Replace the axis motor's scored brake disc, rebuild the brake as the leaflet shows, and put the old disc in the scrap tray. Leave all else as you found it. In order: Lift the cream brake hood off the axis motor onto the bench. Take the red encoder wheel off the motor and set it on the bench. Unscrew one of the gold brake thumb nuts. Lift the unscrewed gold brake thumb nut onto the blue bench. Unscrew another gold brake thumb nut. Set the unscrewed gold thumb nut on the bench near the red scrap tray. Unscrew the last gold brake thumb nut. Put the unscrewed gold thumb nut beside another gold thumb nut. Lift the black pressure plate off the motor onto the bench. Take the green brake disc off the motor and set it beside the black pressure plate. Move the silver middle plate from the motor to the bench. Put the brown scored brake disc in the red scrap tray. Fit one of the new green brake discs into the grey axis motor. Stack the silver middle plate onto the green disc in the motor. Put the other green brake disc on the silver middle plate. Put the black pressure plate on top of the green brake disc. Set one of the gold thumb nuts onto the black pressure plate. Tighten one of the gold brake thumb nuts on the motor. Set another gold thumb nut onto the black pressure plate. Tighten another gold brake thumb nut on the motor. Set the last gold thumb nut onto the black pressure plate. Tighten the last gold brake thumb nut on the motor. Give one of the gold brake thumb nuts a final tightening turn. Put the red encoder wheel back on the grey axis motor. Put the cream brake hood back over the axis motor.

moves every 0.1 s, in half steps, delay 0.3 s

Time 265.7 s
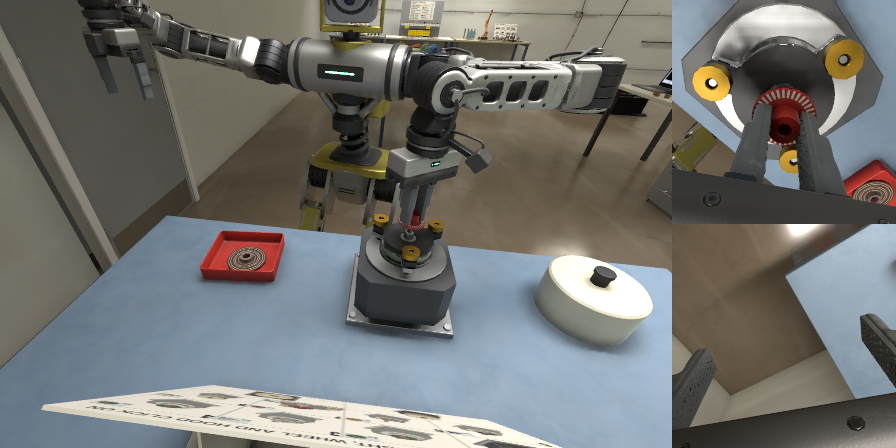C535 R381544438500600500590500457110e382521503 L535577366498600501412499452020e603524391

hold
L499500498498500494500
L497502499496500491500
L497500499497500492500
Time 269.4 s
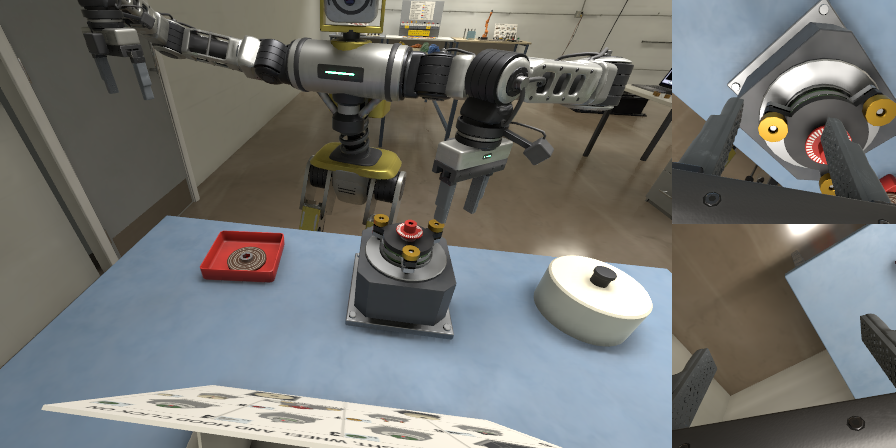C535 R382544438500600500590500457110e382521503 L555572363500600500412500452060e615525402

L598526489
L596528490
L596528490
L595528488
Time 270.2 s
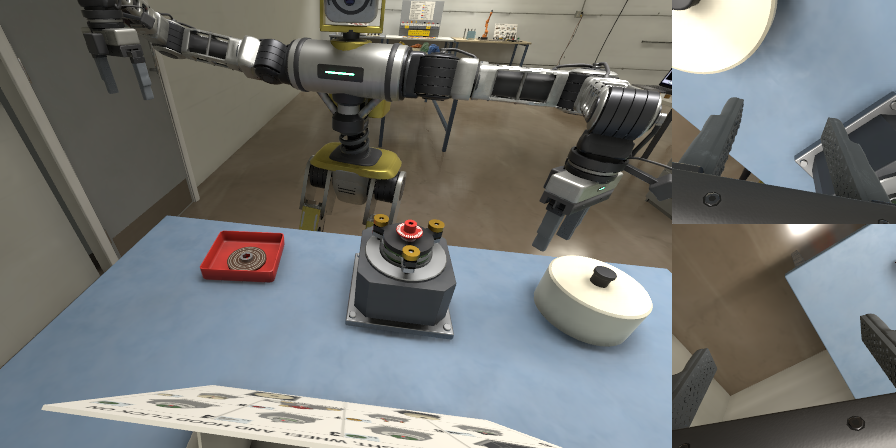C535 R382544438500600500590500457110e382521503 L597582358499600500412500452060e628532423

L583528492
Re499500498 L567524493e499508498
L538514497
L512504497
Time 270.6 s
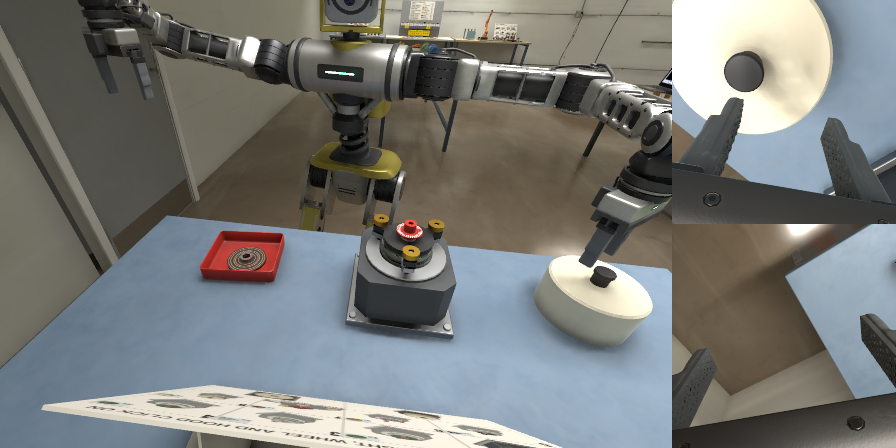C535 R382544438500600500590500457110e382521503 L618588355499600501412500452060e629533426

hold
hold
hold
hold
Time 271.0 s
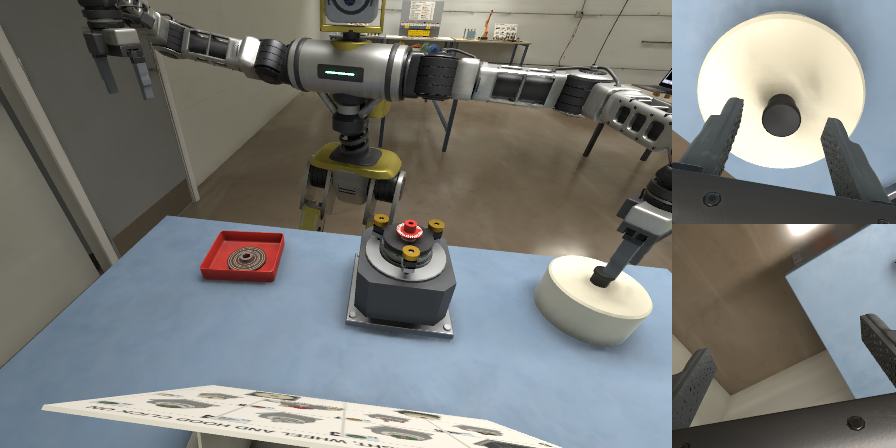C535 R382544438500600500590500457110e382521503 L628592354500600500412500452060e629534426

L495510510
L489522519
L491528515
L496530505
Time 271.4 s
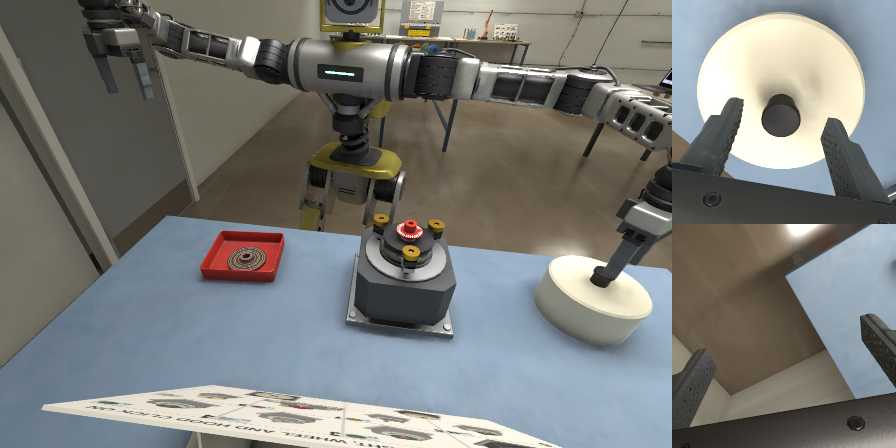C535 R382544438500600500590500457110e382521503 L628592354500600500412500452060e629534426

L498528501
L500528500
L501528502
L500526500
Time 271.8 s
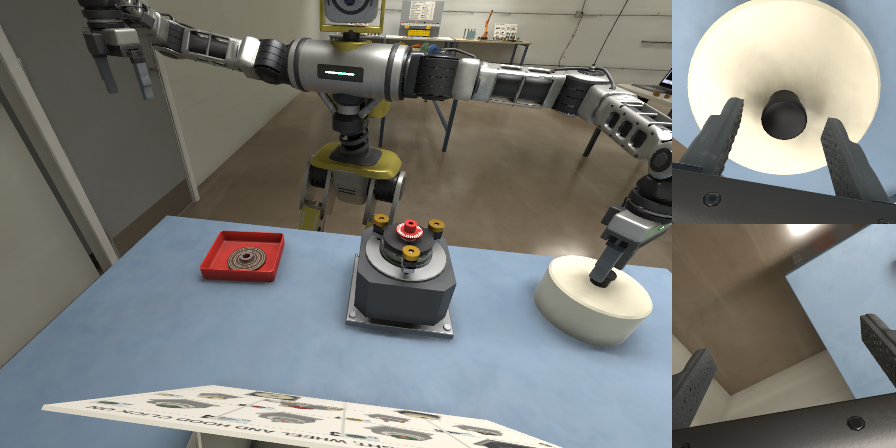C535 R382544438500600500590500457110e382521503 L626598357500600500412500452060e630534428

L500516500
hold
L500502500500500500462
hold
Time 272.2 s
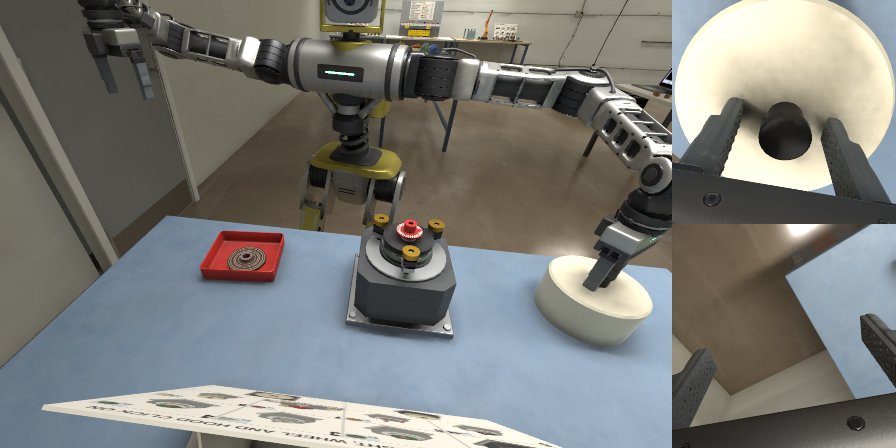C535 R382544438500600500590500457110e382521503 L626603357500600500412500452060e630534428

hold
hold
hold
hold
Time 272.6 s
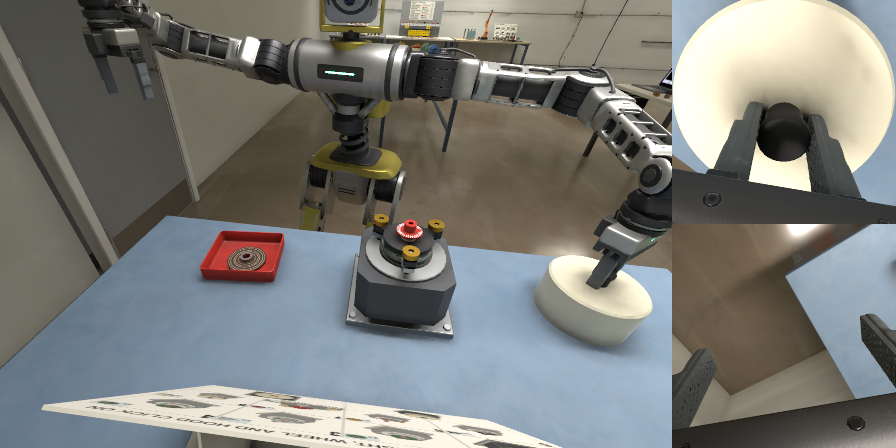C535 R382544438500600500590500457110e382521503 L626603357500600500412500452033e630534427

L500472500
L500440500
L499422498
L500426500
L500454500
L500484500
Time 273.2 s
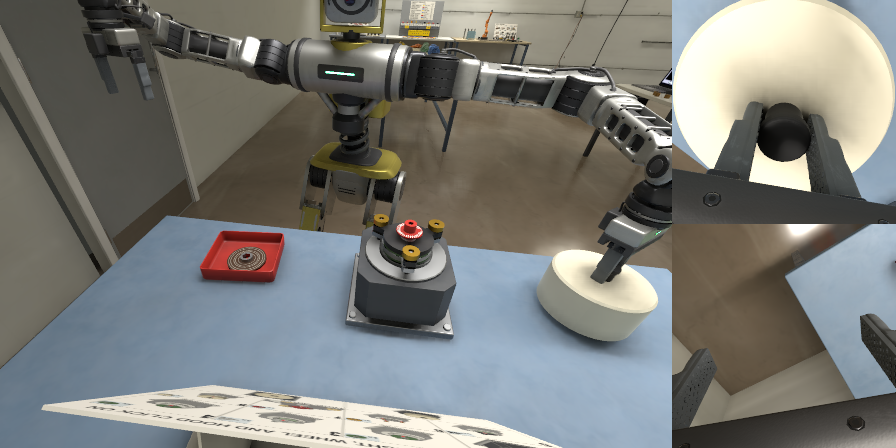C535 R382544438500600500590500457110e382521503 L626598357500600500412500452033e630534429

hold
hold
hold
L500498500
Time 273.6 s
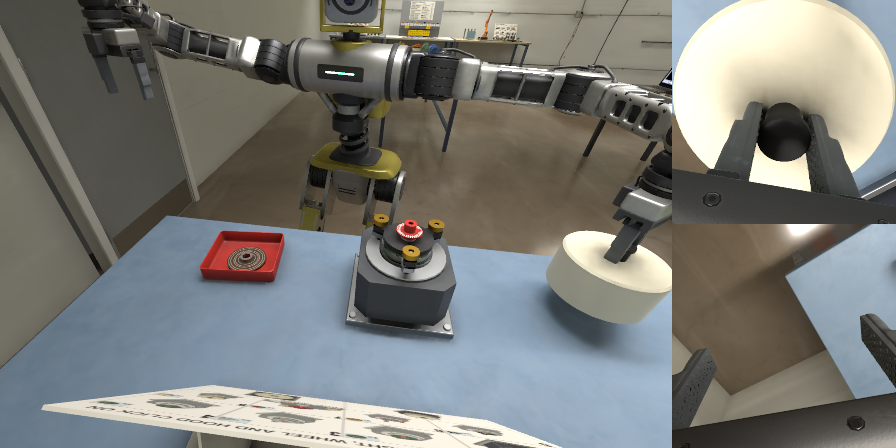C535 R382544438500600500590500457110e382521503 L626588357500600500412500452033e630534429

L486488500
L459472503
L434456505
L422446508
L416444507
L416444507
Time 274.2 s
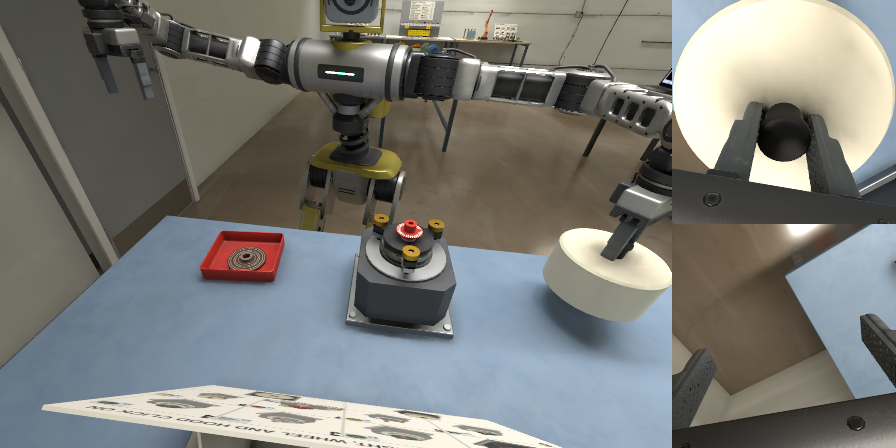C535 R382544438500600500590500457110e382521503 L622585357500600500412500452033e630534429

L413444506
L413442506
L413444506
L413444506
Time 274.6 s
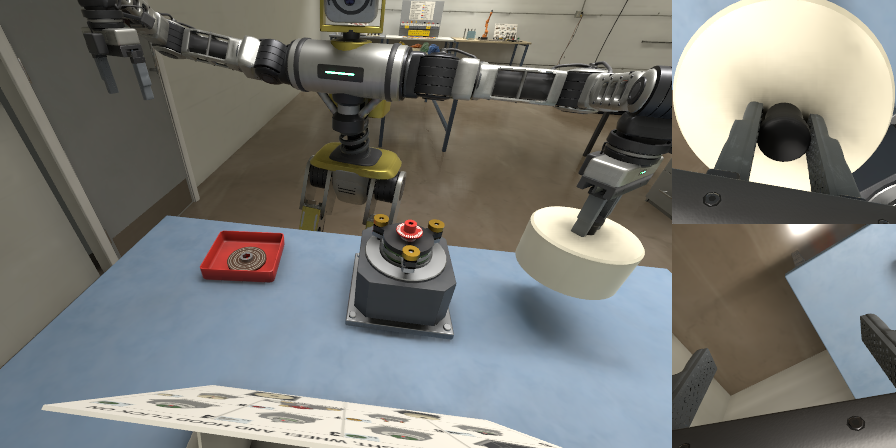C535 R382544438500600500590500457110e382521503 L605573359500600500412500452033e629532425

L413448506
L412452507e471472452
L407462508e468468451
L403474508e462468448
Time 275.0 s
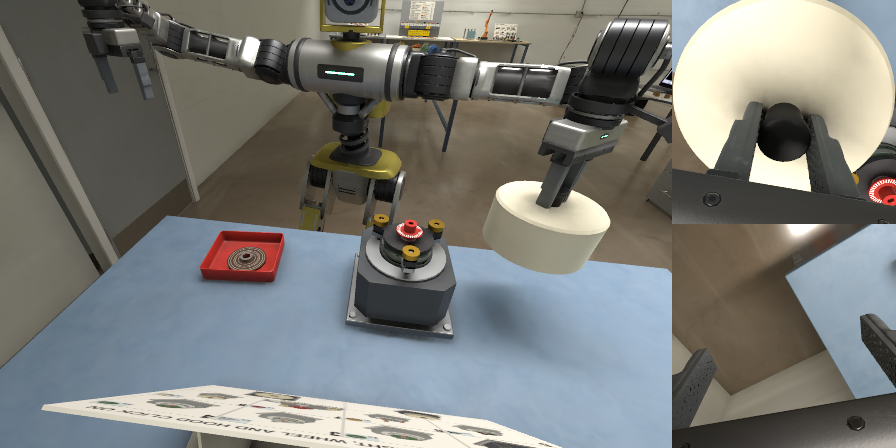C535 R382544438500600500590500457110e382521503 L586561361500600500412500452033e625529416

L400486508
L397492507
L398496509
L398498509
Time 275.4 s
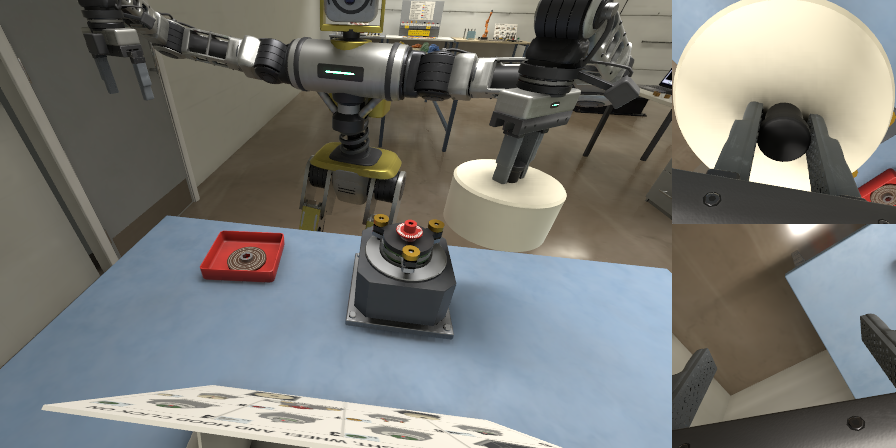C535 R382544438500600500590500457110e382521503 L566553363500600500413500452033e618523406

L413512506
L440534503e469496475
L471538502e489502490
L489520502
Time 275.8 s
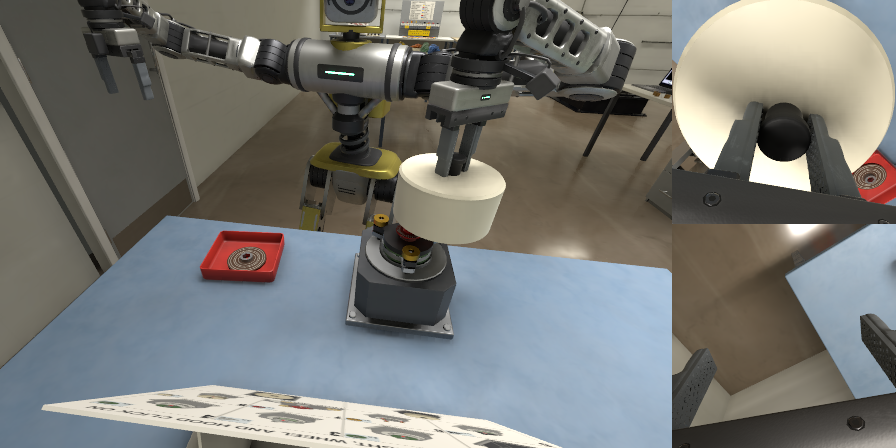C535 R382544438500600500590500457110e382521503 L546552365500600500412500452033e606518394

L498504501
hold
hold
L500506500
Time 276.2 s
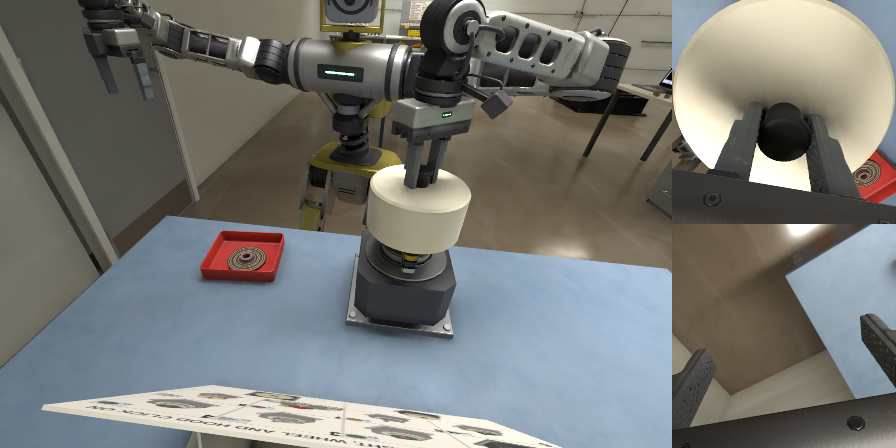C535 R382544438500600500590500457110e382521503 L535559366500600500412500452033e601518390

L500514500
L500520500
L500522500
L500528500
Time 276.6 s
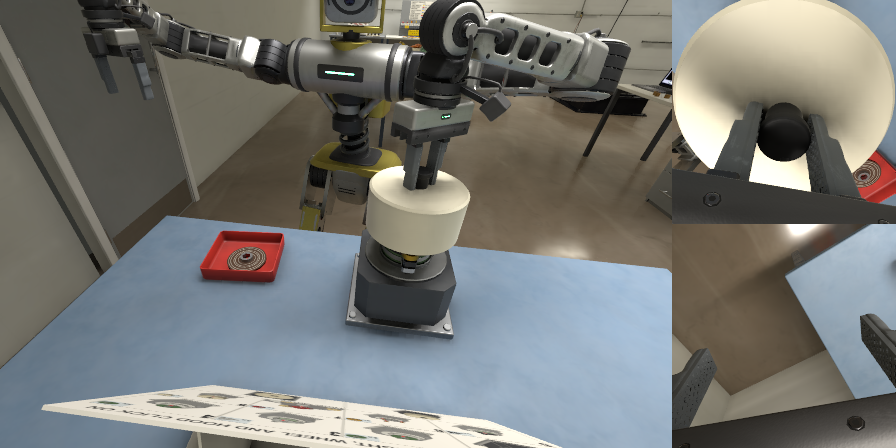C535 R382544438500600500590500457110e382521503 L535560366500600500412500452033e601518390

L500536500
L500540500
L498540501
L500534500
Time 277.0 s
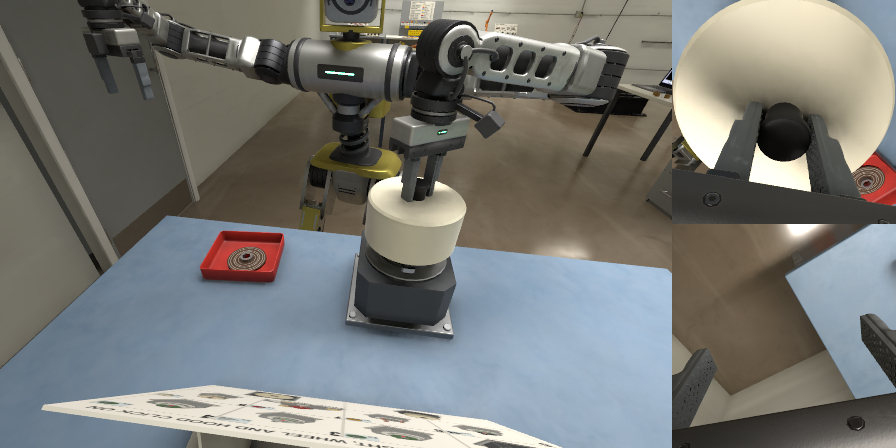C535 R382544438500600500590500457110e382521503 L535566366500600500412500452033e602520390

L500528500
L500522500
L501518502
L500512500
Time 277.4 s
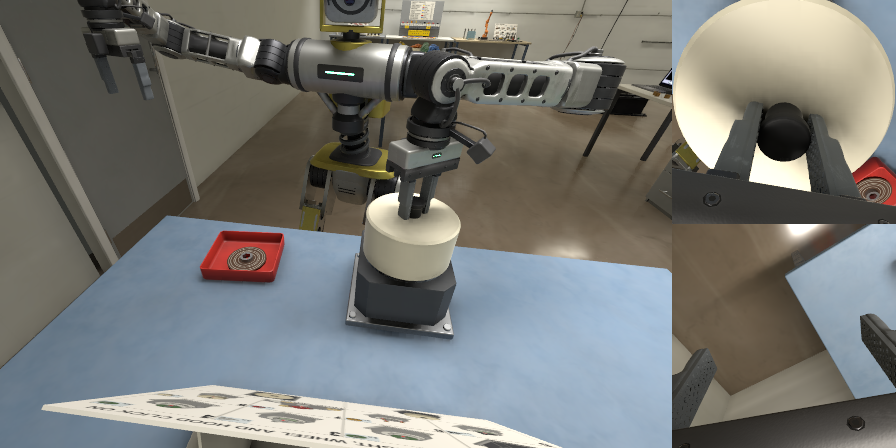C535 R382544438500600500590500457110e382521503 L535574366500600500412500452033e602524390

hold
hold
L500502500
L502496499
L500494500
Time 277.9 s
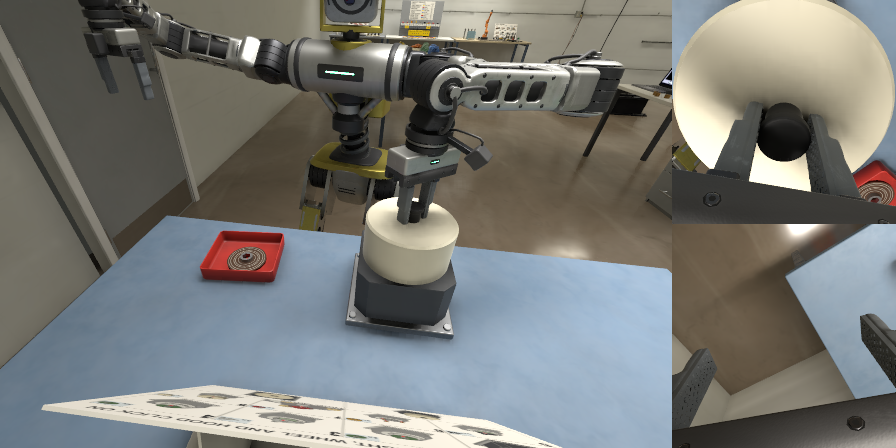C535 R382544438500600500590500457110e382521503 L535576366500600500412500452033e602525390

hold
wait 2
L502496499500500500527
hold
L500496500
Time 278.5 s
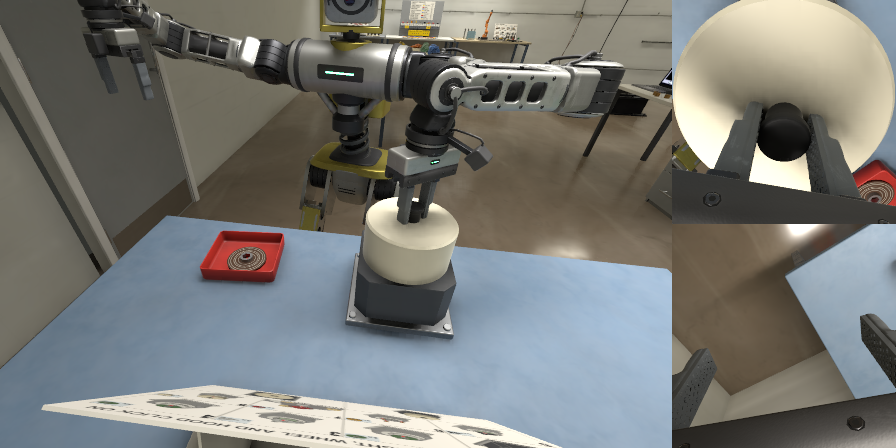C535 R382544438500600500590500457110e382521503 L535576366500600500412500452033e602525390

hold
hold
hold
L500466500e498482501
L501432502e497470502
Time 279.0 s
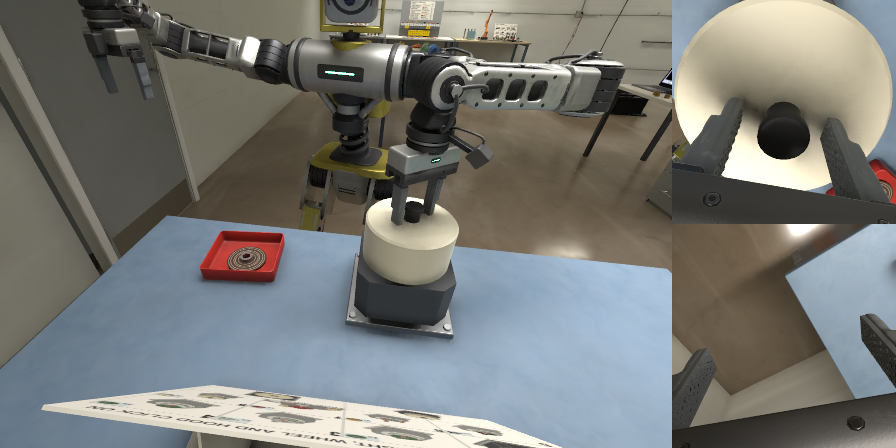C535 R382544438500600500590500457110e382521503 L535575366500600500412500452060e602525390

L503412512e502468506
L507410526
L513422542
L513444549
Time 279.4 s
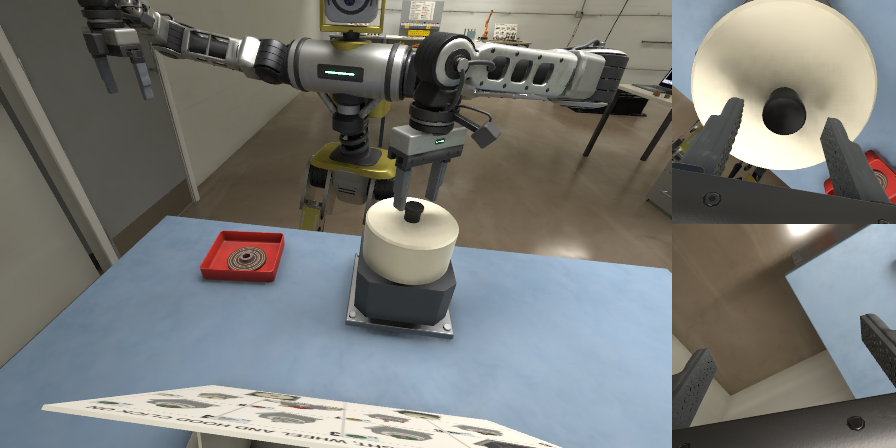C535 R382544438500600500590500457110e382521503 L535566366500600500412500452060e602521390

L509472532
L503492512
hold
hold
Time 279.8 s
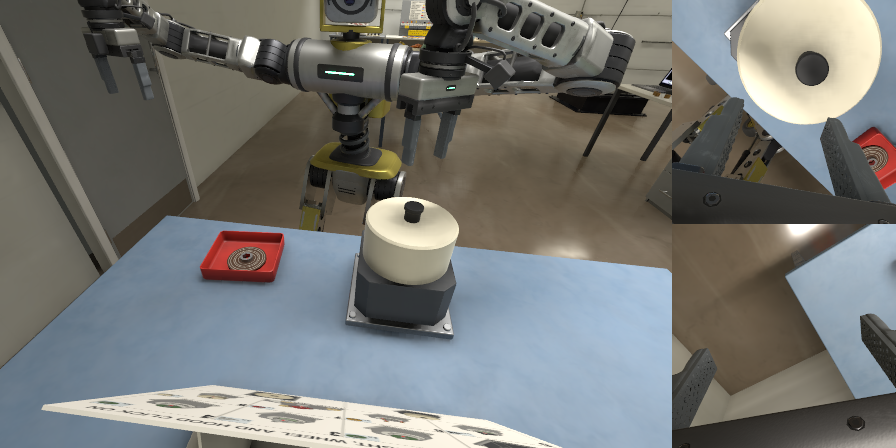C535 R382544438500600500590500457110e382521503 L537551374500600500412500452060e604516393

hold
hold
hold
hold
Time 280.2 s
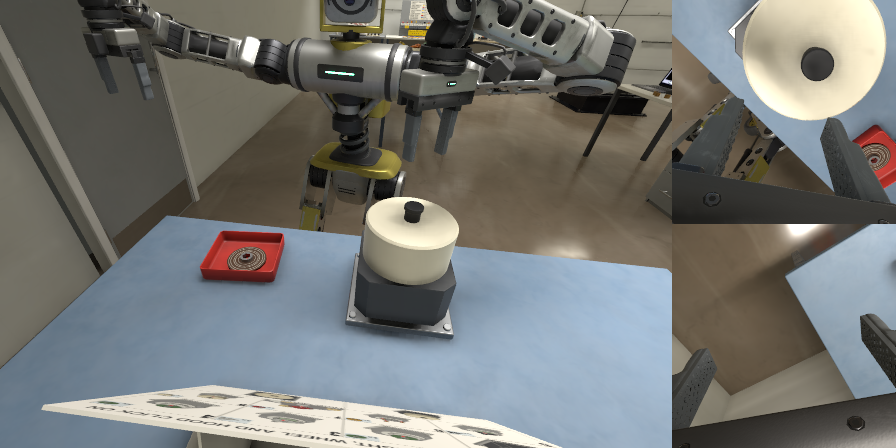C535 R382544438500600500590500457110e382521503 L537550376500600500412500452060e604516393

hold
hold
hold
hold
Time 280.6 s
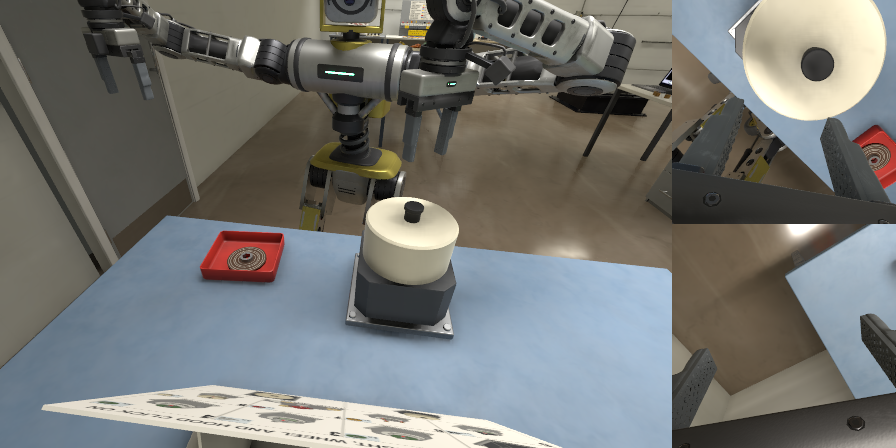C535 R382544438500600500590500457110e382521503 L537550376500600500412500452060e604516393

done
